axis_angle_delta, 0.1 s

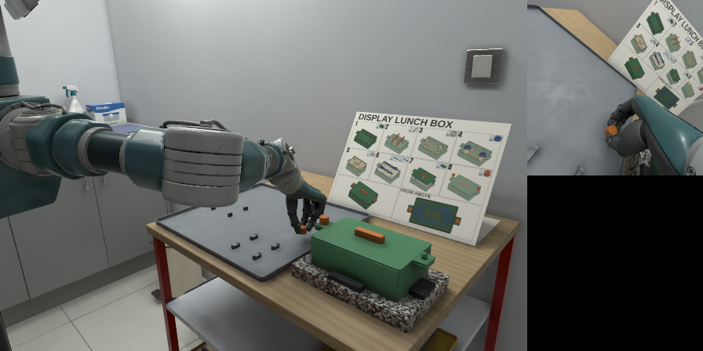R 505 -393 40, 0 0 -100, 99 -13 0, 12, tips 15 32 124, 24 59 125, 6 59 125, -10 41 58, -21 40 53. Base. Camera -191 -855 434, 73 61 -30, 63 -78 -4

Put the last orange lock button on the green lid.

position: -0.2 -0.9 4.3; gripper: 0.0; thumb: 0.1 1.2 -0.4; index: -0.1 -0.7 -0.2; middle: 0.0 -0.6 -0.2; ring: -0.1 0.1 -0.2; little: 0.0 0.1 -0.2
base: 0.0 0.0 0.0
